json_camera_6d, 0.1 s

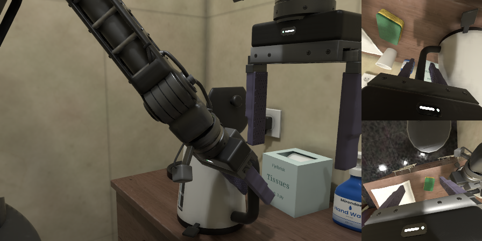R 137 29 352, 0 99 17, -55 -14 82, 110. L 142 135 563, 61 65 45, -53 -9 84, 48. Camera 1155, 0 -99 -17
{"right": {"position": [0.137, 0.029, 0.352], "rotation": [-0.834, 0.094, -0.544, -0.552, -0.139, 0.822], "gripper": 0.110}, "left": {"position": [0.142, 0.135, 0.563], "rotation": [-0.595, 0.750, -0.288, -0.527, -0.094, 0.845], "gripper": 0.048}}

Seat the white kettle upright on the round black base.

{"right": {"position": [0.136, 0.029, 0.352], "rotation": [-0.834, 0.094, -0.544, -0.552, -0.138, 0.823], "gripper": 0.110}, "left": {"position": [0.150, 0.144, 0.568], "rotation": [-0.594, 0.751, -0.288, -0.525, -0.092, 0.846], "gripper": 0.034}}
